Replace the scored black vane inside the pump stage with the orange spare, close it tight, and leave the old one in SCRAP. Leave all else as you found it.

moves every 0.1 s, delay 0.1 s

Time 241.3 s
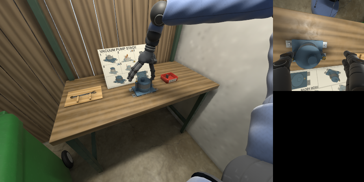C539 R511584393479598492410478461152t500411678i515591678m485591678e626488348 E487539

R506491518t500497499
R502496506
hold
R499498498
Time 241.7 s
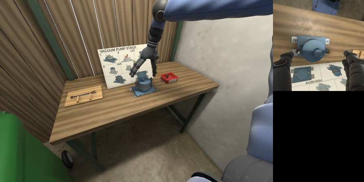C539 R513581399479597491411477461152t500409677i515591678m485591678e625487347 E487539

hold
hold
R499491499500498500500
R500485499500494500500
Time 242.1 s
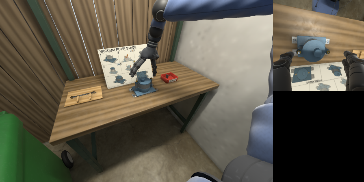C539 R513581399479597491411477461152t500408677i515591678m485591678e625486347 E487539

R499488499500484500500
R499495500501475500500e483488503
R499499500501471499500e479486504
R499499500500469499500
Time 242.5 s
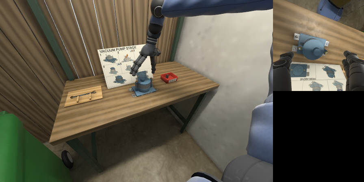C539 R513577400482597486426477437152t500408677i515591678m485591678e618481348 E487539

R499499499500469500500e474485504
R499498499501469500500
R499498499501469499500
R499499500500469499500
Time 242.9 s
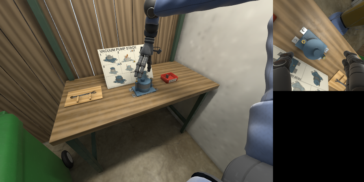C539 R514577400491597479464478410152t500408677i515591678m485591678e607474348 E487539

R499499500500469500500e470483500
R499499499501469500500
R499499498501469499500
R499499498501469499500
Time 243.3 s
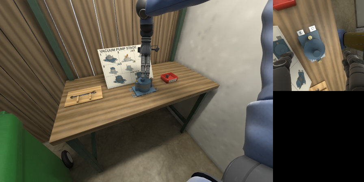C539 R514577400502597478510478403152t500408677i515591678m485591678e595466347 E487539

R499499499501469500500e473484495
R499499499501469500500
R499498499501470500500
R499498499501470500500
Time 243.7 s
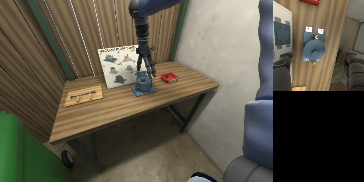C539 R514577400512598481554478419152t500408677i515591678m485591678e585458344 E487539

R499498499501469500500e480486492
R499499498501469499500
R500499497501469499500
R500498498501469500500e501500500
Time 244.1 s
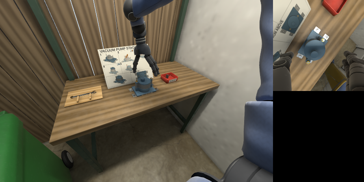C539 R515577400520597489585478453152t500408677i515591678m485591678e578452340 E487539

R500498499500469500500
R501500499500469500500
R499499498501469500500e509501499
R499498497501470500500e517507503
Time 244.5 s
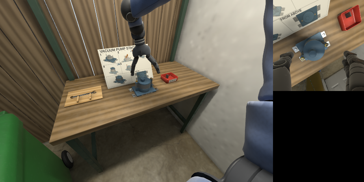C539 R515577400523597499597477499152t500408677i515591678m485591678e580452339 E487539

R501498498501472500500
R500500499501476500500
R499506499500485500500
R499512499e508513511
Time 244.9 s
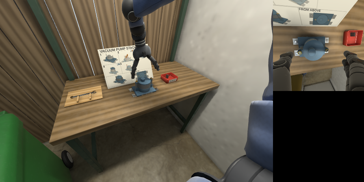C539 R515577401521597509590477536152t500408677i515591678m485591678e584452338 E487539

R500509499e508513511
R500502499
hold
hold
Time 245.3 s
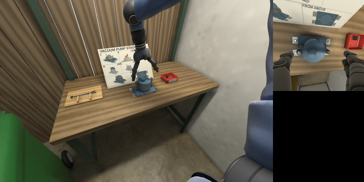C539 R515581400521597509590478538152t500408677i515591678m485591678e586454340 E487539

hold
hold
R516504493500501500500
R529508489500502500500
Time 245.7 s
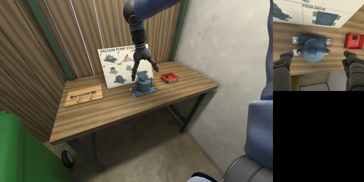C539 R516581400521597509590477538152t500408677i515591678m485591678e589455340 E487539

R522508495
R504506504
R491503505
R487500502
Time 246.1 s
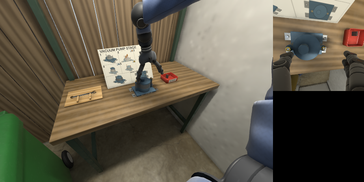C539 R523585399521598508590478538152t500410677i515591678m485591678e592457341 E487539

R487500505t500496499
R489500508t500495498
R493498513
R498498513
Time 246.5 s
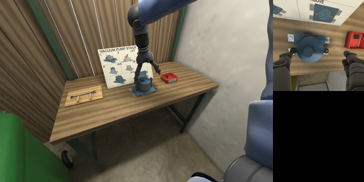C539 R519585402521598508589478539152t500403675i515591678m485591678e588458343 E487539

R503498509t500505502
R506497507t500507503
R502495507501501500500t500508504
R497492505t500509504e494497500
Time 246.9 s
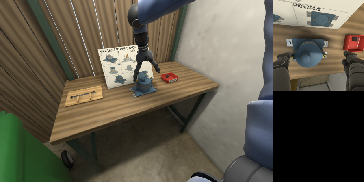C539 R520584406520598508590478537152t500403674i515591678m485591678e588458343 E487539

R494488491
R495486476t500501500
R507496474t500498499
R518507481t500497499
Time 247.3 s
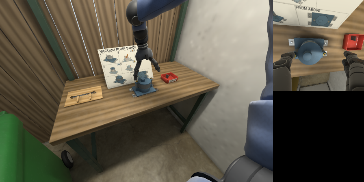C539 R519581401521597509590478537152t500410677i515591678m485591678e591455339 E487539

R514511495
R502508505
R492503504
R488500501
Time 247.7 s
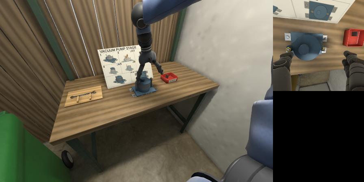C539 R523585399520598508590478537152t500410677i515591678m485591678e592457341 E487539

R487499504
R488499509t500495498
R492498514
R498498514e495502503
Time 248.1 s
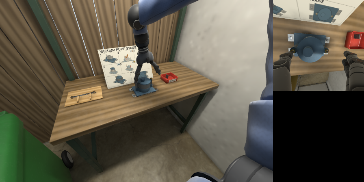C539 R519585402521598508589478539152t500404675i515591678m485591678e588458343 E487539

R504498510t500504502
R506497507t500506502
R502495507t500508503
R497492505t500508503
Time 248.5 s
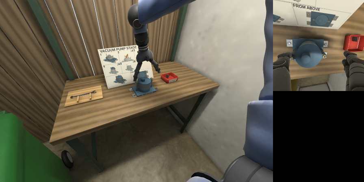C539 R520584406520598508590478537152t500404675i515591678m485591678e588458343 E487539

R493488491
R495487476t500500501
R508496474t500498500
R519506481
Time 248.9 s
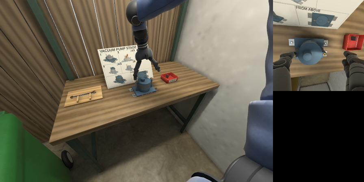C539 R519581401521597509590478537152t500409677i515591678m485591678e591456340 E487539

R513511494e511505501
R501508505
R492503505
R488500501
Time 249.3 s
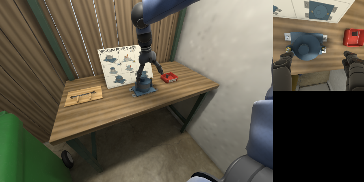C539 R523585399521598508590478538152t500410678i515591678m485591678e592457340 E487539

R487499504t500497498
R488499509t500495498
R492498513t500497498
R498498513
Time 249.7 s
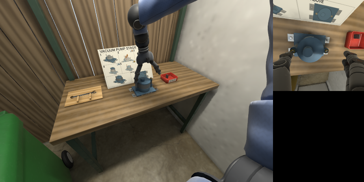C539 R519585402521598508589478539152t500403675i515591678m485591678e588457343 E487539

R503498510t500505502
R505497507t500506503
R502495507t500508504
R497492505t500508504
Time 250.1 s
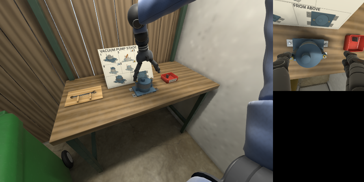C539 R520584406520598508590478537152t500404675i515591678m485591678e588458343 E487539

R494488491
R495487476t500500499
R508496474t500498499e514496491
R519507481
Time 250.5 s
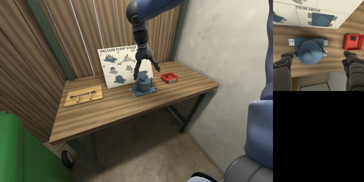C539 R519581401521597509590478537152t500410677i515591678m485591678e591455339 E487539

R513510495
R502508505
R492504505
R488500502
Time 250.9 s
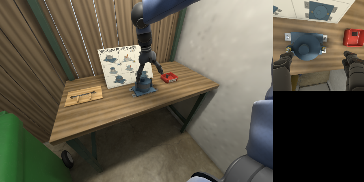C539 R523585399520598508590478537152t500410677i515591678m485591678e592457341 E487539

R487499504
R488499508t500495498
R492498513t500495498
R497499514
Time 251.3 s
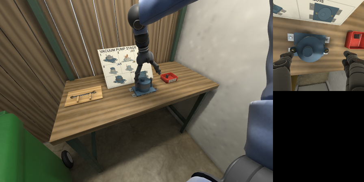C539 R519585402521598508589478539152t500404675i515591678m485591678e588458343 E487539

R503499510t500504502
R506497508t500505502
R502494507t500507503
R496492505t500508504
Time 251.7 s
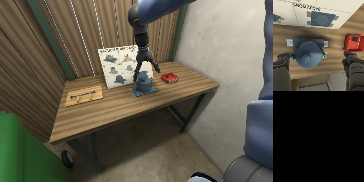C539 R520585406520598508590478537152t500404675i515591678m485591678e588458343 E487539

R490489490t500505502
R487487475t500501500e497490491
R492490479t500499499
Rt500498499
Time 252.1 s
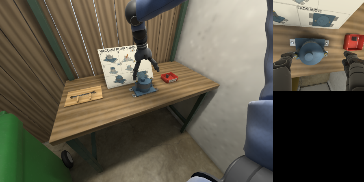C539 R517581402521598508590478537152t500410677i515591678m485591678e587455341 E487539

R500500499
hold
hold
hold
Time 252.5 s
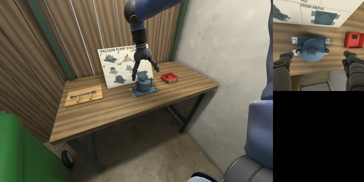C539 R516581400521597508590478537152t500408676i515591678m485591678e587455340 E487539

R498497498
hold
hold
hold
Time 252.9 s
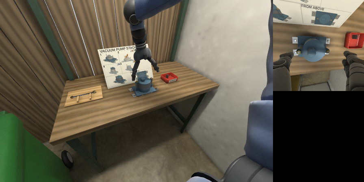C539 R516580400521597508590478537152t500408676i515591678m485591678e587455340 E487539

R515504493
R527509489
R520509495
R503507504
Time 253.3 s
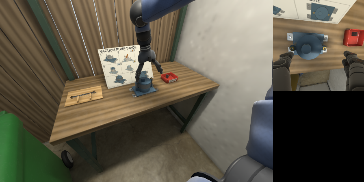C539 R523583398520598508590478537152t500408676i515591678m485591678e593456339 E487539

R492504505
R488501501
R488500504
R490499508t500498500
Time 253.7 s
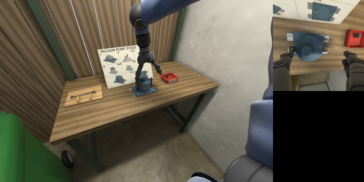C539 R520585400520598508590478539152t500407676i515591678m485591678e591458342 E487539

R494499511t500501501
R498499512
R503499510t500505503
R505498508t500507503
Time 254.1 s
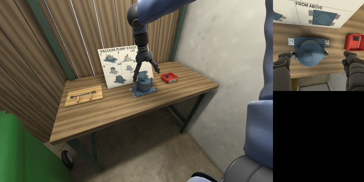C539 R519585405520598508590478537152t500403675i515591678m485591678e589458343 E487539

R502495507t500508503e495498500
R497492505t500508503
R494488491
R495487476t500499500
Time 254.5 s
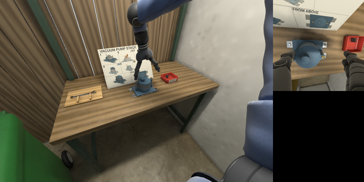C539 R519582405520598508590478537152t500411678i515591678m485591678e587457342 E487539

R508495474t500497499
R519506481
R514511494
R501509505
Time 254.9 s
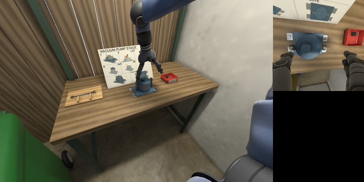C539 R524584398520598509590478537152t500408677i515591678m485591678e594457340 E487539

R492504505
R488500501
R488499504
R489499508t500497498
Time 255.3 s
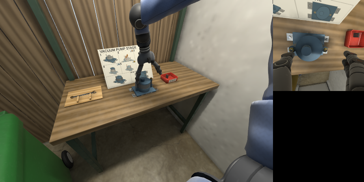C539 R520585400520598508590478539152t500407677i515591678m485591678e591458342 E487539

R493499512
R499499512
R504499509t500504502e497501502
R506498507t500505503
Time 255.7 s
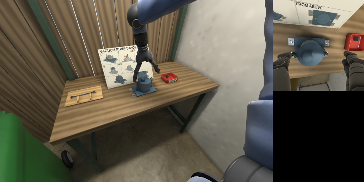C539 R519585405520598508590478537152t500403674i515591678m485591678e589458343 E487539

R502495507t500507503
R496493506t500508504
R493489491t500505502
R495487476t500499500
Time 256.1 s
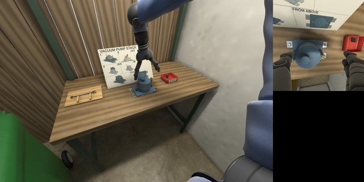C539 R519582405520598508590478537152t500410678i515591678m485591678e587457342 E487539

R508495474
R519506481
R514511494
R501508505
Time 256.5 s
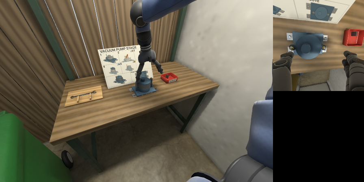C539 R524584398520598509590478537152t500408677i515591678m485591678e594457340 E487539

R492503505
R489500501e490500504
R488500504t500498499
R489499508
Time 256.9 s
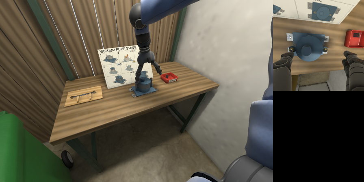C539 R521585399520598508590478538152t500408677i515591678m485591678e592457341 E487539

R494500512
R499500512
R504499509t500505502
R505497507t500506502
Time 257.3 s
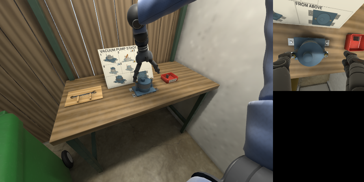C539 R519585405520598508590479537152t500403674i515591678m485591678e589458343 E487539

R502495507t500507503
R497493505t500507503
R493488491t500503501
R495486476t500499500
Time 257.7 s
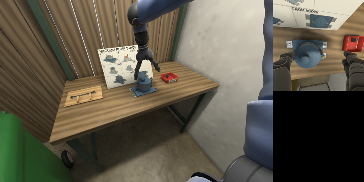C539 R519582405520598508590478537152t500411678i515591678m485591678e588457342 E487539

R508495474e514495490
R519507481t500498499
R513511494
R502508505
